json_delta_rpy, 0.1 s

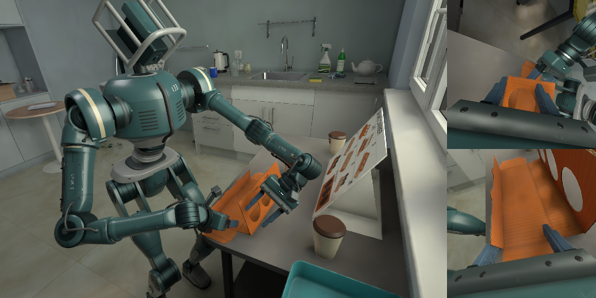R 377 1 16, -12 75 -65, 99 17 2, 85. L 497 28 80, -44 -54 -72, -80 -13 58, 58. Base. Camera 837 -448 589, -63 64 -44, 73 68 -5

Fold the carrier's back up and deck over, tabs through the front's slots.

{"right": {"grip": 0.76}, "left": {"position": {"x": -5.4, "y": -1.6, "z": 3.7}}}
